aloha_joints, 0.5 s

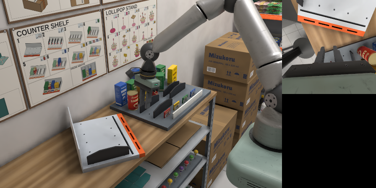R joints 31 39 52 108 -31 46 -41, 534 102 134, 4 14 -99, 97 -24 0, 26. Torso joints 578. Base. Camera -77 885 688, 56 -69 -45, -79 -61 -3
[0.533, 0.679, 0.902, 1.877, -0.547, 0.806, -0.720, 0.24, 0.578, 0.000, 0.000, 0.000]

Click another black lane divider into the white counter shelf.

[0.746, 0.743, 0.899, 1.858, -0.605, 0.841, -1.030, 0.24, 0.578, 0.000, 0.000, 0.000]
